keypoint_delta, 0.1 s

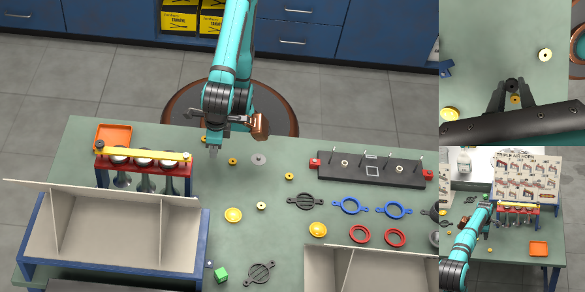R 52 1321 1085, 0 100 0, 8 0 100, 24. Camera 1374, 4 77 64, 100 -5 0

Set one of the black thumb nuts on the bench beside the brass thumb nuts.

R501535502501499510500499489
